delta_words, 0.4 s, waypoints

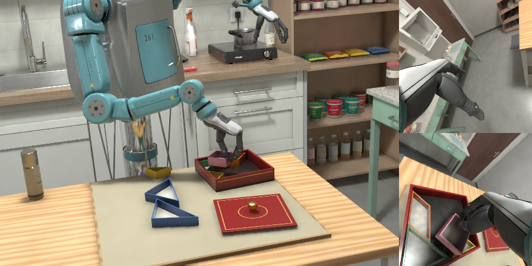R 56 557 1472, -1 100 0, 93 1 -38, 0, tips 16 39 123, 24 53 124, 7 51 125. L 251 318 2080, 0 100 0, -88 0 48, 96, tips 15 12 123, 21 -106 124, 4 -106 125. Base. Camera 641, -2 31 95, 100 6 0

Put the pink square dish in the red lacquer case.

R left 3 down 25 near 1 ccw 1t502515494i499495498m499492496 L right 0 B500500500
